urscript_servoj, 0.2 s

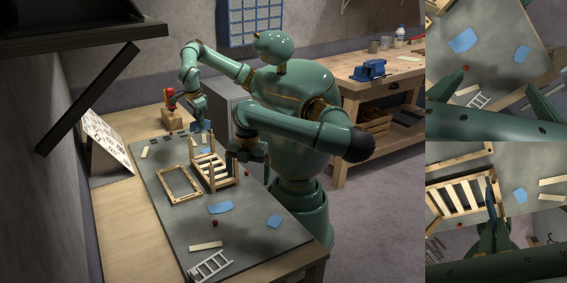R joints 141 27 -111 104 -82 101 36, 443 -100 213, -16 -1 -99, -1 -100 1, 4. L joints 128 64 -96 114 -118 124 -133, 461 310 199, 0 1 -100, -64 77 0, 108. Torso joints 210. Base. Camera 852 991 763, -33 -81 -48, -91 41 -7
servoj([2.4581, 0.4645, -1.9394, 1.8159, -1.4288, 1.7700, 0.6369]) # right
rq_move(245) # right
servoj([2.2364, 1.1129, -1.6785, 1.9837, -2.0568, 2.1699, -2.3274]) # left
rq_move(5) # left
set_torso([0.210])
set_base([0.000, 0.000, 0.0000])

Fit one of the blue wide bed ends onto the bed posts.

servoj([2.3867, 0.4506, -1.9593, 1.7937, -1.4167, 1.7604, 0.6197]) # right
rq_move(255) # right
servoj([2.2369, 1.1152, -1.6781, 1.9853, -2.0560, 2.1702, -2.3280]) # left
set_base([0.000, 0.000, 0.0001])
